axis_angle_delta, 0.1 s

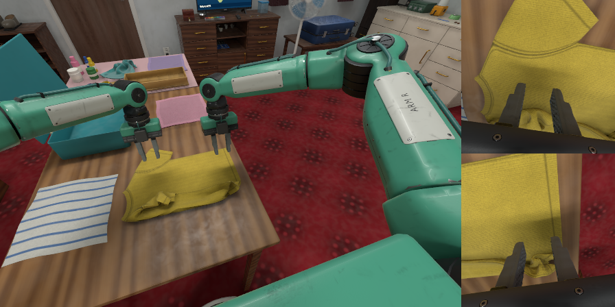R 601 -146 91, -26 0 -97, 1 -100 0, 32. L 649 91 86, -23 1 -97, 0 -100 -1, 32. Base. Head -18 46. Camera 133 -25 569, 66 -21 -72, -31 -95 0

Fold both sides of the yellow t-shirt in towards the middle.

right position: 0.3 0.0 0.4; rotation: -0.02 -1.00 0.00 5.2
left position: 0.5 0.0 0.3; rotation: -0.03 -1.00 0.00 3.6
base: 0.0 0.0 0.0
